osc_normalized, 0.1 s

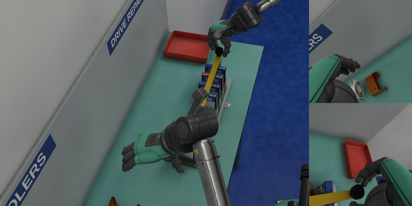R 489 -332 150, 0 -1 -100, 79 -61 0, 36, tips 15 21 124, 23 72 125, 6 72 125, -10 40 66, -21 39 60. L 523 212 273, 0 0 -100, -100 0 0, 96, tips 15 12 123, 21 -106 124, 4 -106 125, -13 -107 122, -28 -104 102. Camera 304 638 1044, 27 -59 -76, -94 -32 -9

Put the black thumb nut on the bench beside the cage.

[-0.002, 0.001, -0.003, -0.012, -0.001, -0.334, 0.24, 0.000, 0.000, 0.000, 0.000, 0.000, 0.000, 0.000, 0.000, 0.000, 0.000, 0.000, 0.000, 0.000, 0.000, 0.000, 0.000, 0.001, 0.000, 0.000, 0.000, 0.000, -1.00, 0.000, 0.000, 0.000, 0.000, 0.000, 0.000, 0.000, 0.000, 0.000, 0.000, 0.000, 0.000, 0.000, 0.000, 0.000]
